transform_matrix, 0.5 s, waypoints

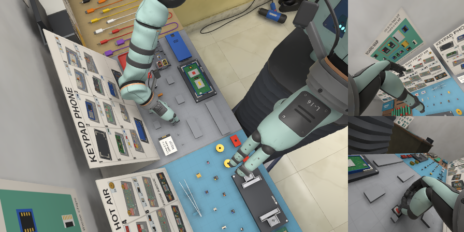R 420 -273 2, -31 2 -95, 6 100 0, 0, tips 15 30 90, 15 48 92, 5 37 58. L 471 -29 463, 0 0 -100, -100 0 0, 81, tips 13 10 103, 18 -89 104, 3 -90 105. Base. Camera 614 -52 799, -23 -25 -94, -71 70 -1
right matrix: -0.949 0.060 -0.309 0.420 0.056 0.998 0.021 -0.273 0.310 0.002 -0.951 0.002; gripper: 0.000; thumb: 0.015 0.030 0.090; index: 0.015 0.048 0.092; middle: 0.005 0.037 0.058
left matrix: 0.001 -1.000 -0.003 0.471 -1.000 -0.001 -0.001 -0.029 0.001 0.003 -1.000 0.463; gripper: 0.081; thumb: 0.013 0.010 0.103; index: 0.018 -0.089 0.104; middle: 0.003 -0.090 0.105
base: 0.000 0.000 0.000

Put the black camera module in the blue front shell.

right matrix: -0.949 0.060 -0.309 0.420 0.056 0.998 0.021 -0.272 0.310 0.002 -0.951 0.009; thumb: 0.015 0.032 0.089; index: 0.015 0.046 0.091; middle: 0.005 0.036 0.058
left matrix: 0.001 -1.000 -0.004 0.471 -1.000 -0.001 0.000 -0.029 0.000 0.004 -1.000 0.463
